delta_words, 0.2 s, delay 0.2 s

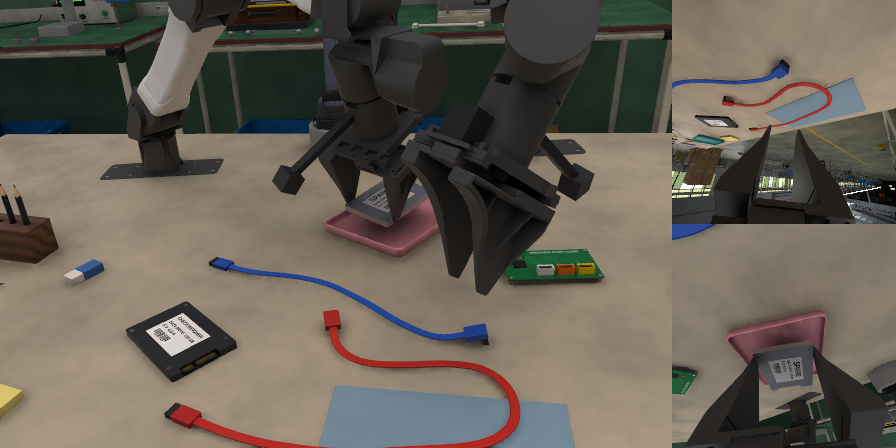R 23 319 671, 20 92 32, -75 -6 66, 69. L 97 272 428, -50 80 -32, 48 -5 -87, 32. Camera 362, -3 45 89, 100 7 0

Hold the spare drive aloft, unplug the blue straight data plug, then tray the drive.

R left 2 down 13 away 1 tipaway 0 close 10 L right 0
